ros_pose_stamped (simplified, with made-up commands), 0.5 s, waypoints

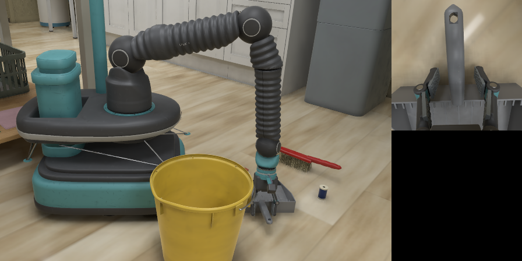R 521 -197 32, 0 -20 -98, -100 0 0, 60. Camera 205 -1216 798, 7 91 -42, 100 -6 4
pose: {position: {x: 0.5207, y: -0.1968, z: 0.0315}, orientation: {x: 0.703, y: -0.704, z: 0.070, w: 0.072}}
gripper: {position: 0.0595}

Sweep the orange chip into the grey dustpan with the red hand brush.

pose: {position: {x: 0.5350, y: -0.1710, z: 0.1134}, orientation: {x: 0.718, y: -0.686, z: 0.088, w: 0.074}}
